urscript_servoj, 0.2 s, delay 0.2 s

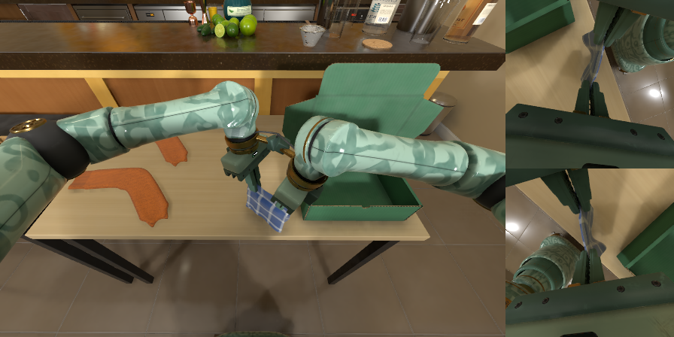R joints 83 34 -78 125 106 -108 67, 417 -69 137, 13 19 -97, 82 -58 -1, 3. L joints 91 17 -84 93 123 -103 -19, 467 -6 139, -13 -19 -97, -80 59 -1, 4. Torso joints 258. Base. Head 0 49. Camera 178 0 530, 66 0 -75, 0 -100 0
servoj([1.4453, 0.5930, -1.3570, 2.1762, 1.8468, -1.8780, 1.1716]) # right
rq_move(247) # right
servoj([1.5943, 0.2919, -1.4630, 1.6188, 2.1457, -1.7951, -0.3366]) # left
rq_move(246) # left
set_torso([0.258])
set_base([0.000, 0.000, 0.0000])
set_head([-0.0014, 0.8486])

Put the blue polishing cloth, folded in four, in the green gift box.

servoj([1.3349, 0.8050, -1.2101, 2.2178, 1.9809, -1.8827, 0.5225]) # right
rq_move(244) # right
servoj([1.6557, 0.2193, -1.5557, 1.7801, 1.9839, -1.6156, 0.2929]) # left
rq_move(242) # left
